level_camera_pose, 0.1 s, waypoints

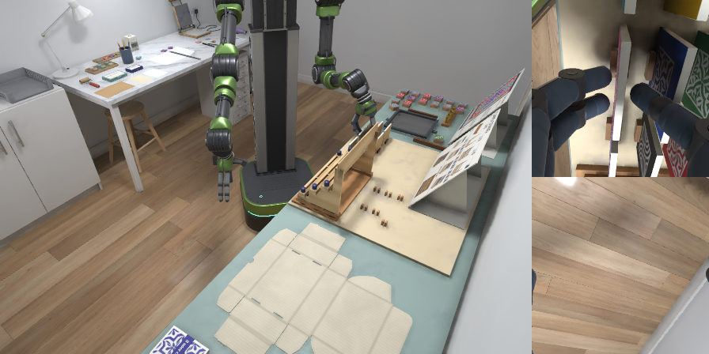R -171 873 1055, 0 98 -19, -7 -19 -98, 126, tips 0 -75 146, 12 74 147, -12 74 147. L 410 825 1374, 1 100 0, 81 -1 -59, 14, tips 0 16 145, 12 -15 146, -12 -15 146. Base. Camera 914, -2 61 79, 100 3 0
R457718514500598481493481402126t500500500i500500500m500500500 L603706594501600500581499441014t500500500i500500500m500500500 B500500500

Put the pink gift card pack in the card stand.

R457718513 L603706594500600500581500441005t500495500i500504500m500505500
